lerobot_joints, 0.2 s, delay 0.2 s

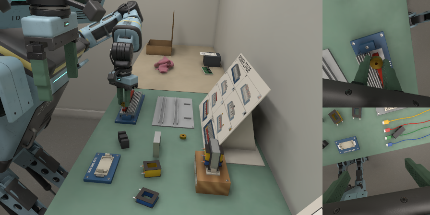R joints 34 126 30 105 -44 107 -149, 339 -382 343, 0 0 -100, 0 -100 0, 110. L joints 152 32 -112 131 -72 70 151, 355 112 74, 1 0 -100, -86 50 0, 24. Torso joints 362. Base. Camera 557 -830 523, -5 90 -44, 100 7 5
{"right_j1.pos": 34.3, "right_j2.pos": 125.6, "right_j3.pos": 30.1, "right_j4.pos": 105.5, "right_j5.pos": -44.2, "right_j6.pos": 107.2, "right_j7.pos": -148.5, "right_grip.pos": 100, "left_j1.pos": 152.1, "left_j2.pos": 31.7, "left_j3.pos": -112.3, "left_j4.pos": 131.4, "left_j5.pos": -72.2, "left_j6.pos": 69.8, "left_j7.pos": 151.0, "left_grip.pos": 22, "t1.pos": 361.9, "forward.pos": 0.0, "left.pos": 0.0, "turn_left.pos": 0.0}

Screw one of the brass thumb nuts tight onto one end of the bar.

{"right_j1.pos": 34.3, "right_j2.pos": 125.6, "right_j3.pos": 30.1, "right_j4.pos": 105.5, "right_j5.pos": -44.2, "right_j6.pos": 107.2, "right_j7.pos": -148.5, "right_grip.pos": 100, "left_j1.pos": 151.3, "left_j2.pos": 31.6, "left_j3.pos": -112.9, "left_j4.pos": 131.6, "left_j5.pos": -73.4, "left_j6.pos": 69.2, "left_j7.pos": 151.5, "left_grip.pos": 19, "t1.pos": 361.9, "forward.pos": 0.0, "left.pos": 0.0, "turn_left.pos": 0.0}
